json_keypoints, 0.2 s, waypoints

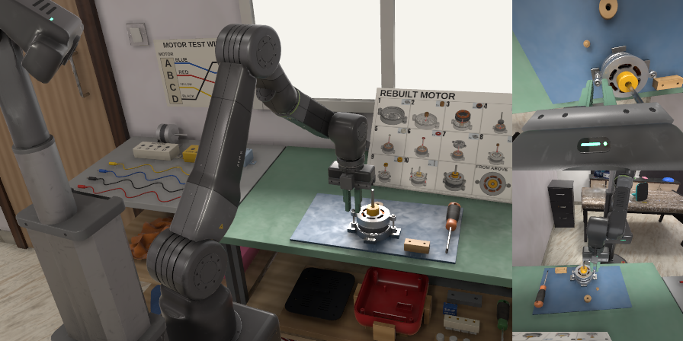R 550 -162 79, 0 0 -100, 2 -100 0, 16. Base. Camera -550 -576 813, 75 48 -45, 48 -87 -13
{"arm": {"points": [549.9, -162.7, 198.8, 549.9, -144.5, 78.8, 550.5, -180.4, 78.8]}, "base": [0.0, 0.0, 0.000]}

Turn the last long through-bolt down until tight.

{"arm": {"points": [549.7, -162.8, 200.0, 543.4, -145.7, 80.1, 556.2, -179.2, 80.0]}, "base": [0.0, -0.1, 0.000]}
